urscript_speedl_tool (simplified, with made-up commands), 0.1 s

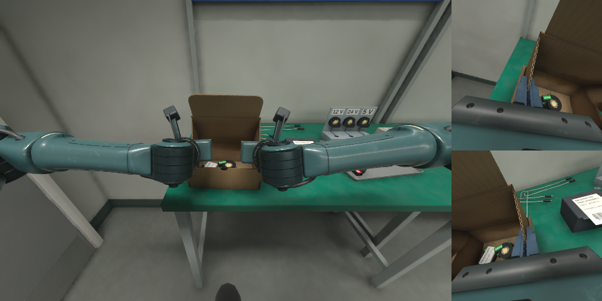R 95 231 380, 4 41 91, 100 2 -5, 3. L -93 230 386, -4 41 91, 100 -2 6, 3. Base. Head 1 33. Camera 356, 0 54 84, 100 0 0

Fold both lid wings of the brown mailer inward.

right: speedl(in_tool([-0.050, 0.010, 0.003, 0.12, 0.51, -0.11]), a=5)
right: rq_move(245)
left: speedl(in_tool([-0.044, -0.013, -0.009, -0.07, 0.53, 0.10]), a=5)
left: rq_move(244)
set_base([0.000, 0.000, 0.00])
set_head([0.00, 0.00])
